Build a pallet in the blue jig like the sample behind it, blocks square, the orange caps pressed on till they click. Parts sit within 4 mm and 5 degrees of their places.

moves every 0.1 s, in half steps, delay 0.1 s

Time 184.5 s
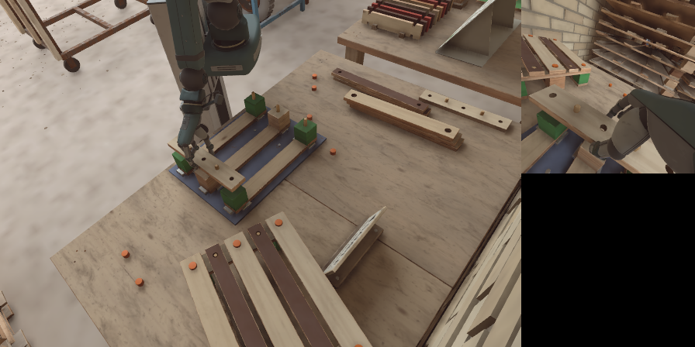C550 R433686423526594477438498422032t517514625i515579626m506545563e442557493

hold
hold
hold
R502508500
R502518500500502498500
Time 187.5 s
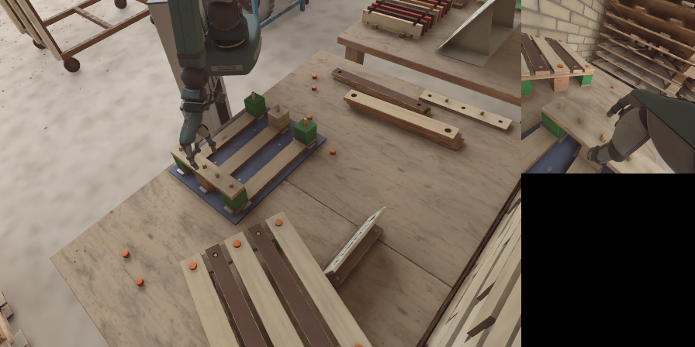C550 R436684423525595479443496418045t515506625i515588626m506544574e443557494

R576496490500464516500
R580500491500462516500
R583500496498462516500
R584500498498462516500
R584498500497464514500
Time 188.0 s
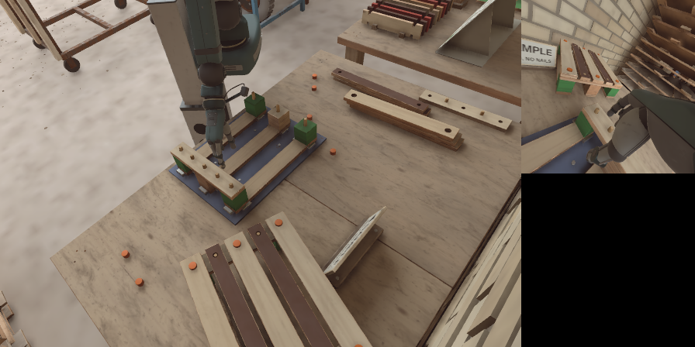C550 R455683422516598486475490404047t515504625i515589626m506544574e451555496

R585498503497464514500
R587498507497462514500
R588500511497462516500
R589500516495462513500
R588500518495462513500
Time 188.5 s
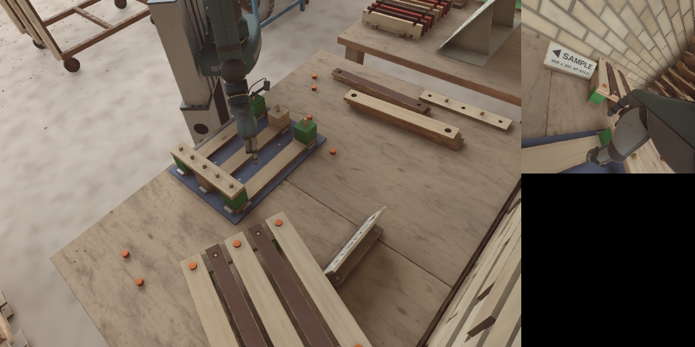C550 R476682424507599486510486401047t515504625i515589626m506544574e459555496

R585498521495462513500
R585498525493462513500
R584498529493462513500
R585500531493462513500
R584500535491462512500
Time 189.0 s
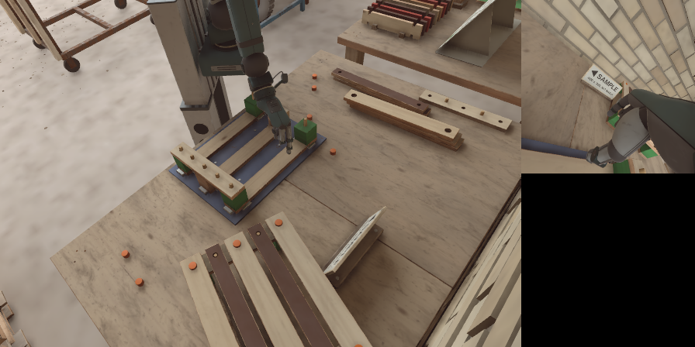C550 R496682430499598481544484412047t515504625i515589626m506544574e466555498

R582500537491464512500
R579500540491464512500
R576500544491464512500
R573500547489464512500
R573498549489462512500
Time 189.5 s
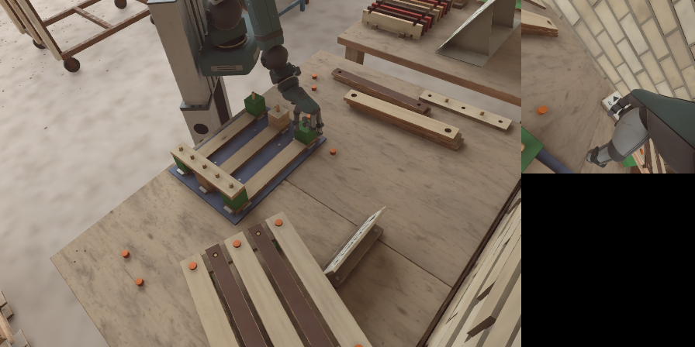C550 R515682440496596472572484432047t515504625i515589626m506544574e474555502

R571500551489464512500
R566500552487464511500
R563500555487464511500
R561500557488464510500
R559500558486464509500
